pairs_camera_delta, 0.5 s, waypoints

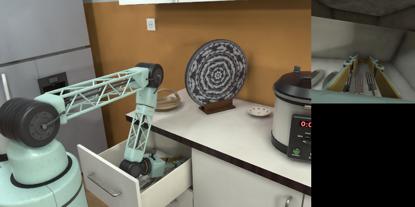R 137 326 1567, 77 1 63, 61 25 -75, 38. Camera 935, -8 -92 -38

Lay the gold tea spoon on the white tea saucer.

position x=+2 y=+6 z=+3 rotation rx=+0.0 ry=-0.1 rz=+0.1 grip=-16
